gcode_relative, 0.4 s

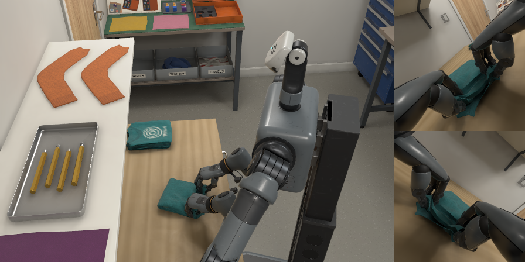R 340 -60 23, 22 13 -97, 94 22 25, 2, tips 17 38 122, 24 56 124, 6 58 125, -13 52 122. L 343 53 23, 22 -13 -97, -95 21 -24, 3, tips 17 -36 124, 24 -56 126, 6 -56 126, -13 -48 121. Base. Camera 49 1025 1273, 22 -74 -64, -96 -27 -2

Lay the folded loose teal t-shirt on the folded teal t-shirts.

T1 G91 G1 X1.7 Y0.0 Z7.4 A0.0 B0.0 C0.0 S0.0
T1 M100 (index) 0.0 -1.0 0.0
T1 M100 (ring) 0.1 -1.0 0.1
T2 G91 G1 X2.2 Y0.1 Z7.5 A0.0 B0.0 C0.0 S0.0
